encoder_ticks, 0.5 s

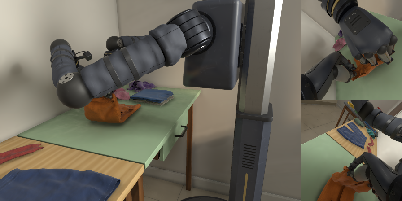R joints 81 14 -86 95 93 -57 -21, 434 118 949, 0 0 -100, -13 99 0, 2, tips 16 39 125, 21 56 126, 9 56 126, -13 49 122, -28 49 109. L joints 59 38 -51 92 89 -80 -40, 542 132 950, 0 0 -100, -13 99 0, 0, tips 15 -37 125, 21 -52 126, 3 -51 125, -13 -47 122, -28 -49 110. Torso joints 684. Base. Camera -120 818 1201, 44 -84 -31, -89 -45 -4
2966,2208,1071,3128,3110,1395,1812,2,16,39,125,21,56,126,9,56,126,-13,49,122,-28,49,109,2720,2485,1473,3090,3065,1140,1594,0,15,-37,125,21,-52,126,3,-51,125,-13,-47,122,-28,-49,110,684,0,0,2048

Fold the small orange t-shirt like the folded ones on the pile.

2946,2345,1112,3202,3160,1373,1736,0,22,83,98,20,32,114,5,41,119,-13,49,122,-28,50,109,2777,2376,1419,3052,3009,1142,1676,0,21,-79,100,18,-26,113,5,-39,118,-13,-47,122,-28,-49,110,685,0,0,2048
